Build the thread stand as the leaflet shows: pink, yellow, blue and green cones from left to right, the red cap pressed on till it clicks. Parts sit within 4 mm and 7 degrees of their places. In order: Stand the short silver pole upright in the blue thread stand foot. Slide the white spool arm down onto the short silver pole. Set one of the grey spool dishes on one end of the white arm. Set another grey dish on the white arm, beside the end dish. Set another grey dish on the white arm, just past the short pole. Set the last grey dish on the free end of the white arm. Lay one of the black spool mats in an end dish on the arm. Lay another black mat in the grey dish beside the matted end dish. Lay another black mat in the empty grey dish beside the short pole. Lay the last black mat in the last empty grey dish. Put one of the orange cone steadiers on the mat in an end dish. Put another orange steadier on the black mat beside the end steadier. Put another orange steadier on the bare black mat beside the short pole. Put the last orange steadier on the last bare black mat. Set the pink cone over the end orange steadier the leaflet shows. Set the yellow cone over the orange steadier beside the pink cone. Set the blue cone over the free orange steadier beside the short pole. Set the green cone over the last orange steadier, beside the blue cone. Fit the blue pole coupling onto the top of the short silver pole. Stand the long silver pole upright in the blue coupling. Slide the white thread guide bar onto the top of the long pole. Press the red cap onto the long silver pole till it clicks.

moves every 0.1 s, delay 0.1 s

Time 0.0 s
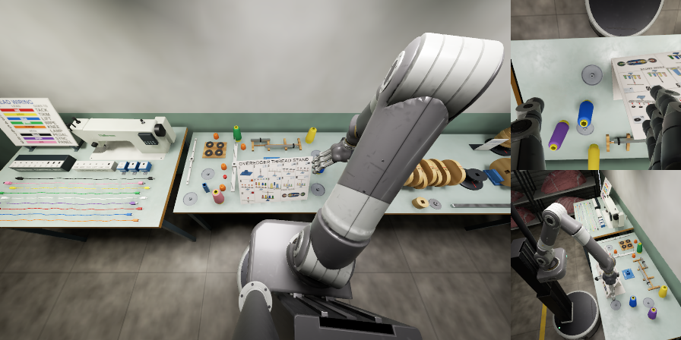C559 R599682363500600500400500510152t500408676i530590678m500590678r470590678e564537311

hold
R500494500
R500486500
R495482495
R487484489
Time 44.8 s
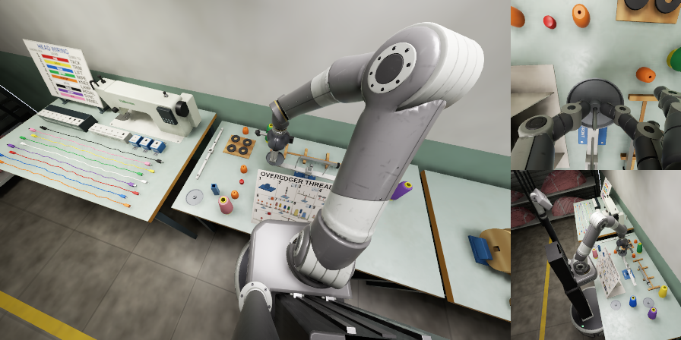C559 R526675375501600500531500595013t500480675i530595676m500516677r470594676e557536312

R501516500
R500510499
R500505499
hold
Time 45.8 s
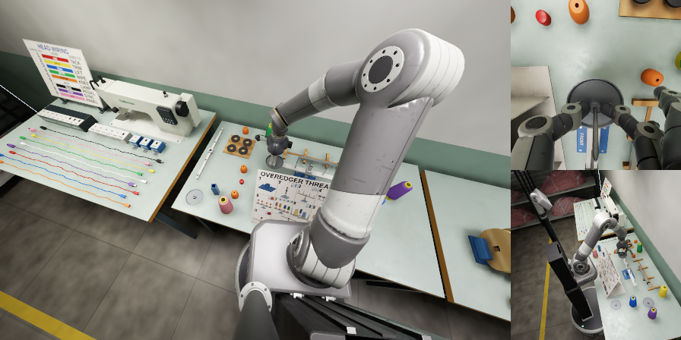C559 R526680374501600500531500595014t500479675i530595676m500517678r470594676e557538315

R499488500t500497500m500503499
R497480499t500492501i500509496m500510500r500509496
R486477495t500484500i500519490m500517500r500517491
R471480491500501500500t500486501i500522486m500516501r500520488
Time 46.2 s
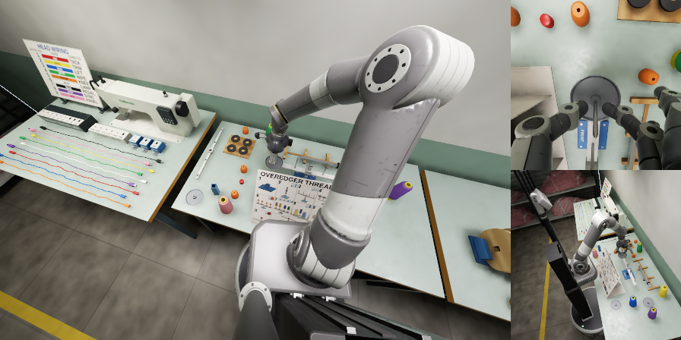C559 R525675374501600501531499595023t500475675i530596676m500521677r470596676e557536312

R456487487500502500500i500518487r500516489
R445492483499503500500i500511491r500514490
R441498480499504500500i500507494r500510492
R440502479500504500500i500504496e476503507
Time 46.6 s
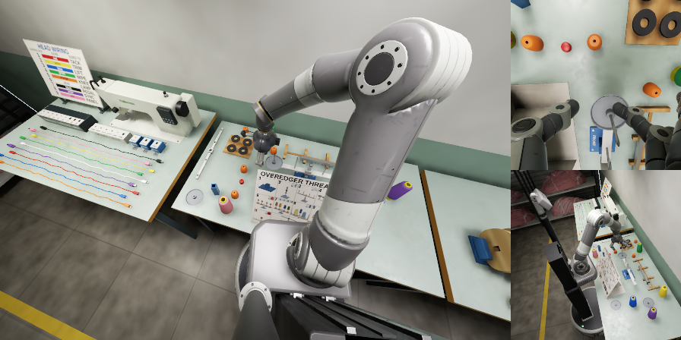C559 R504668368501600500535500594051t500462676i530621660m500537678r470620661e545533309

R441505479500504501500t500499500i500503498
R442506479500504501500
R442508478500504500500
R442510477500505500500
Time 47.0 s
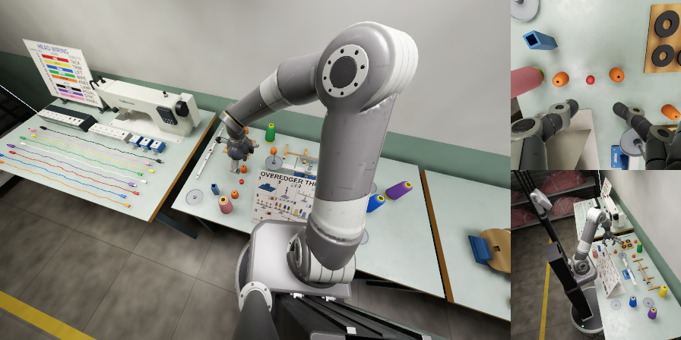C559 R478670359501600500541499591052t500461676i530625657m500537678r470624657e533536314

R442512478500505501500
R444513478500504501500e467515511
R444515477500504501500e465517510
R444517478501504501500e461519508
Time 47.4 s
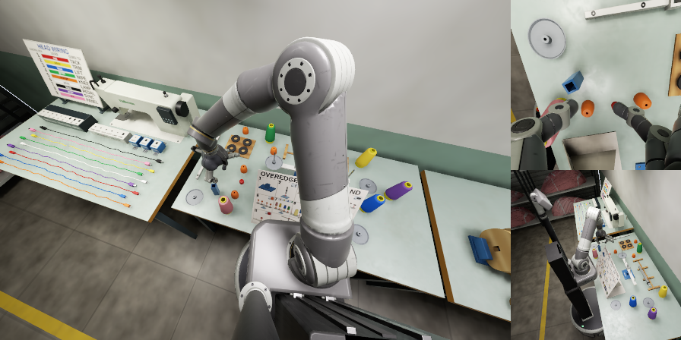C559 R455675350501600500547500588052t500461676i530624657m500537678r470624657e521541317

R445521478501504501500
R448525478500504501500
R455530481500503501500
R465533485501502501500
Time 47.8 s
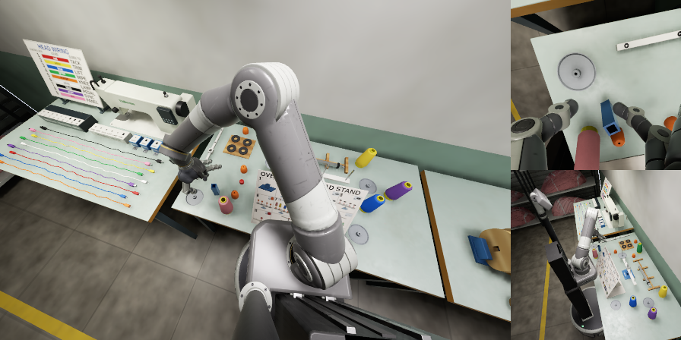C559 R428686340501600500553500585052t500461676i530624658m500537678r470624657e498554321

R480530491
R492523497
R499512501
R501503500500500501500
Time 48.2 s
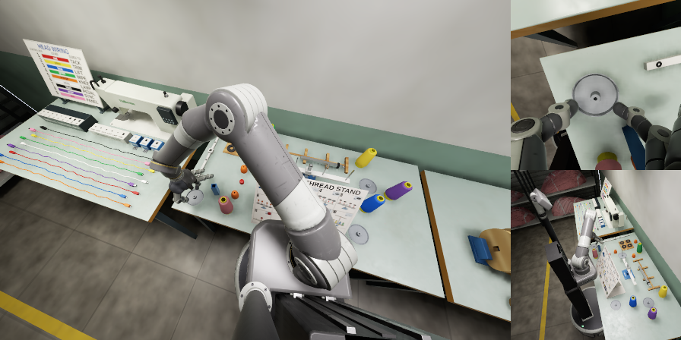C559 R420698337501600500554499584052t500461676i530624658m500537678r470624657e490561322

hold
hold
R500500500
hold
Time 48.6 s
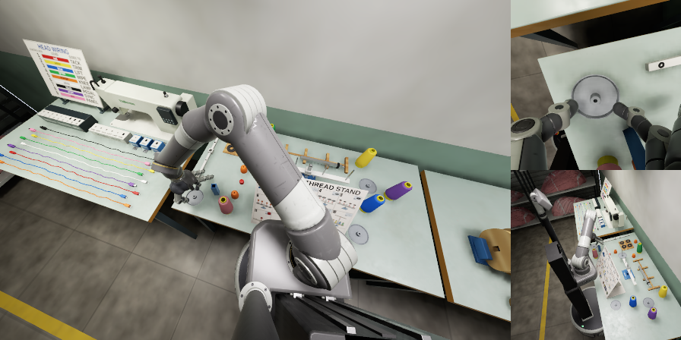C559 R420698337500600500554500584052t500461676i530624658m500537678r470624657e491561322

R500505500t500509500m500491500
R501514500t500512500m500488500
R501518500t500512500m500487500
R500514500t500513500m500487500
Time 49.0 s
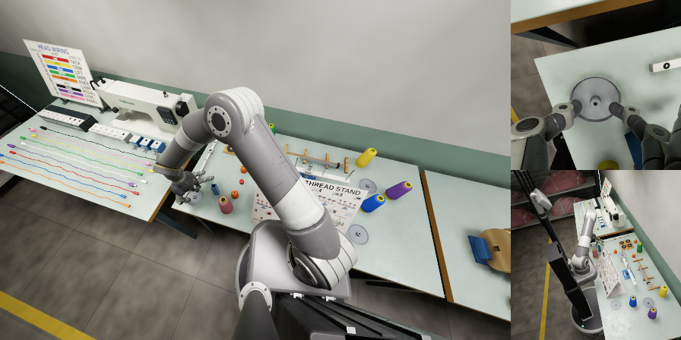C559 R421703336500600500554500584033t500470676i530624658m500526678r470624657e489564323

R501508500t500503499m500498499
R500503500t500506498i500499501m500492497r500498502
Rt500511496i500496504m500484494r500493506
Rt500516495i500492507m500477491r500493506
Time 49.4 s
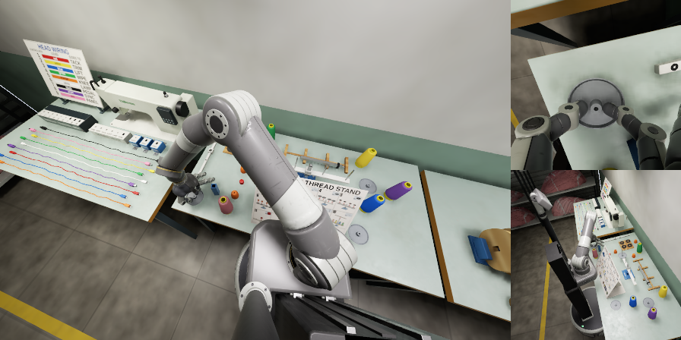C559 R420705337500600500554500584015t500478674i530623659m500517676r470622659e488565323

Ri500491507m500480492r500492506
Ri500492506r500492506
R500494500i500492506r500492506e504498501
R501483500i500492505r500492505
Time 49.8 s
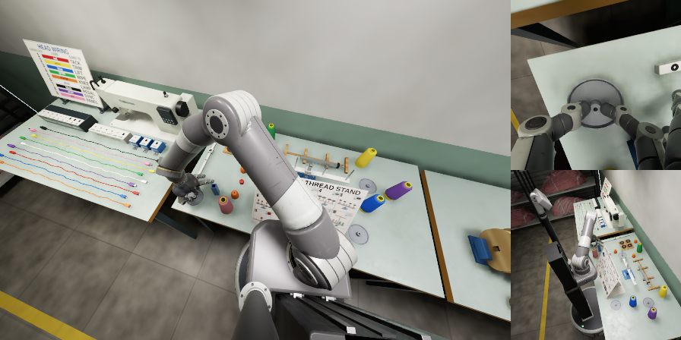C559 R421704336500600500554500584013t500480674i530613667m500516676r470612667e489565323

R504470503i500493505r500492505
R510457508r500492505
R519452514i500496502r500492505
R530453521499499499500i500501499r500494503
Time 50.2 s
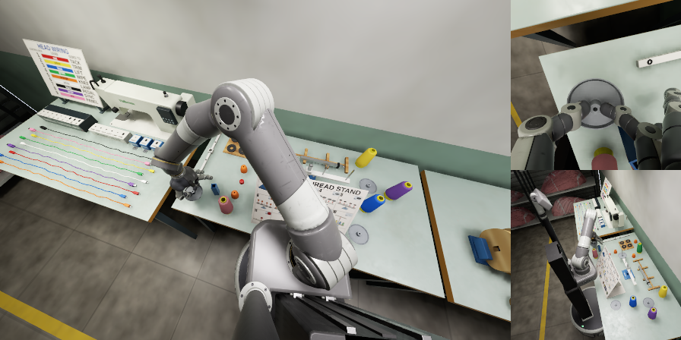C559 R424690339500600501554499584013t500480675i530607671m500516676r470604672e494558321

R539458524i500501499r500497501
R546464524499499499500i500498501r500498501e542474495
R550468521i500496502r500497501e542476492
R553471519500499499500e541477487
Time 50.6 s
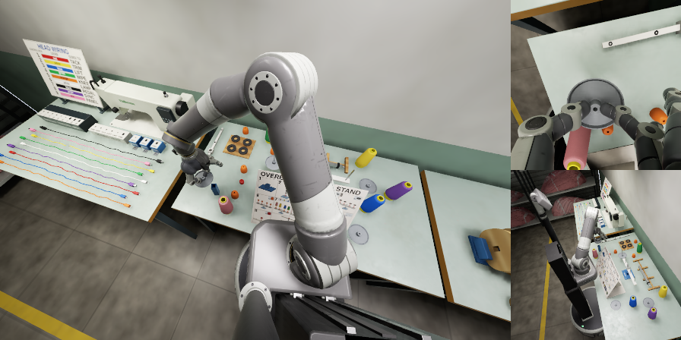C559 R444671349500600500553500585013t500480675i530604672m500516676r470598675e516542317

R555473516500498499500i500496502
R557475513499498499500i500496502r500498501
R558476511
R559477508499499499500
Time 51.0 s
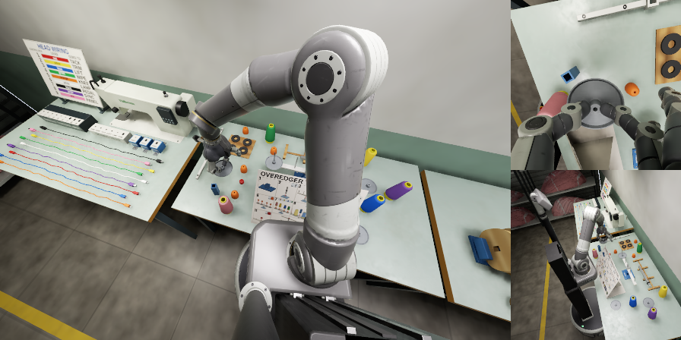C559 R469660355501600500551500586013t500480675i530599675m500516676r470595676e532532306

R559478505i500497501
R559480502499499499500
R560481500499499498500
R561482498500499498500i500498501
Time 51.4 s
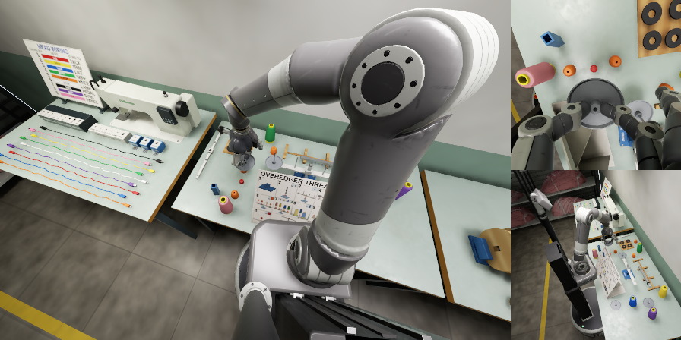C559 R495651356501600500549500587013t500480675i530596676m500516676r470594677e541524290

R561483496500499499500
R561485494499498499500
R562490493
R561495491
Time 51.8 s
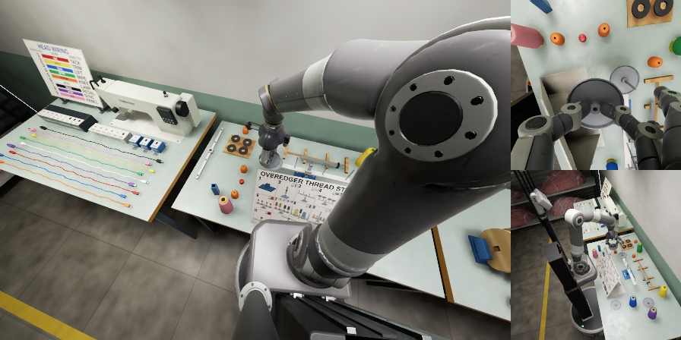C559 R519645354502600500547499588013t500480675i530595676m500516676r470594677e541521277

R555503491
R545513492
R530520495
R515522497
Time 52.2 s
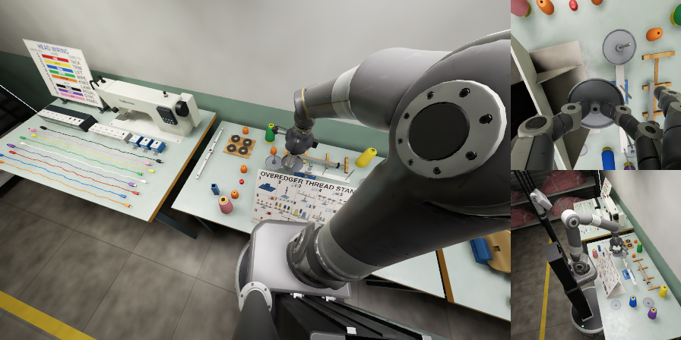C559 R542649350502600499547500588013t500480675i530595677m500516676r470594677e542520271

R504517498
R500508500
hold
hold
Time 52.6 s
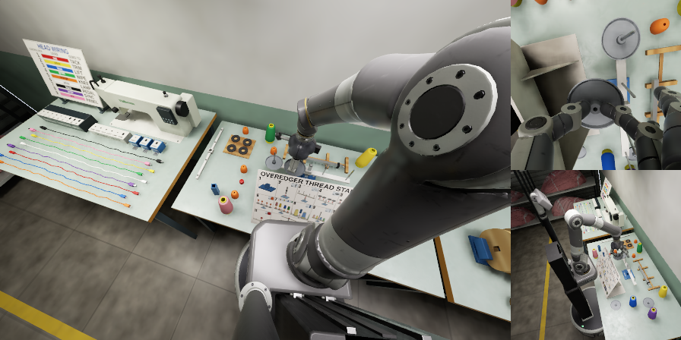C559 R543654349502600499547500588013t500480675i530595677m500516676r470594677e543521274

R504500510
R508501521500500499500
R511503529499500499500
R511503530
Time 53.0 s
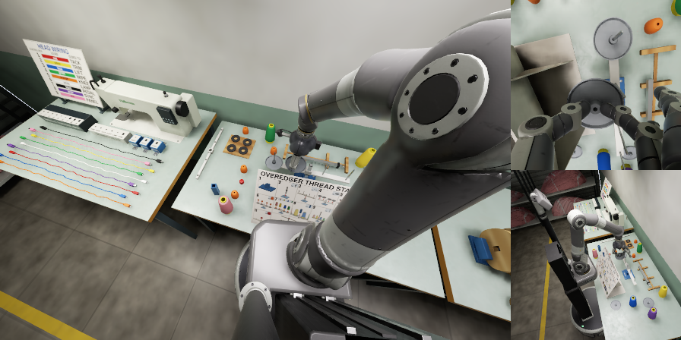C559 R546654357503600498547500588013t500480675i530595677m500516676r470594677e548522282

R510502527e517507525
R508502522500500499500e514507520
R505505513
R501509504
